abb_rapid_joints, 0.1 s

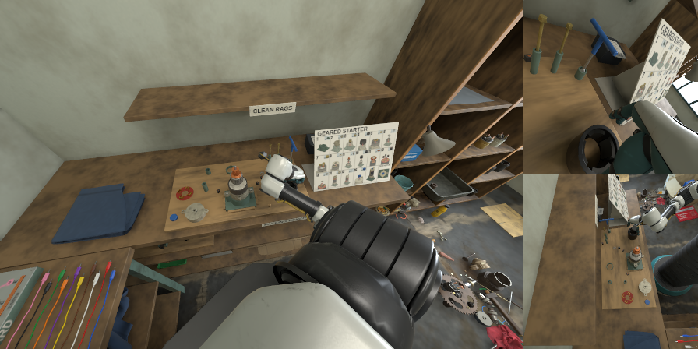R joints -11 38 113 0 -104 97, 310 -485 108, 0 0 -100, -1 -100 0, 96, tips 15 -10 124, 24 103 125, 6 103 125, -9 40 66, -21 39 60. Torso joints 424. Base. Head -44 49. Camera 48 -60 724, 47 -46 -75, -69 -72 0
MoveAbsJ [-10.8,37.5,113.0,-0.1,-104.5,96.9], vmax, fine, tool0;
g_MoveTo 96.0;
Set_thumb [15.1,-9.6,123.8];
Set_index [23.7,103.0,125.3];
Set_middle [6.0,102.7,125.1];
Set_ring [-9.5,40.2,66.1];
Set_little [-21.4,39.2,59.8];
Set_torso [423.6];
Set_base [0.0,0.0,0.0];
Set_head [-44.0,48.5];

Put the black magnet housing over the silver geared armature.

MoveAbsJ [-10.6,34.5,109.8,-3.1,-101.4,95.7], vmax, fine, tool0;
Set_thumb [15.2,-9.6,123.9];
Set_index [23.7,102.6,125.3];
Set_middle [6.0,102.9,125.1];
Set_ring [-9.5,40.2,66.2];
Set_little [-21.2,39.3,59.9];
Set_base [-0.1,-0.1,0.0];
Set_head [-43.9,48.5];
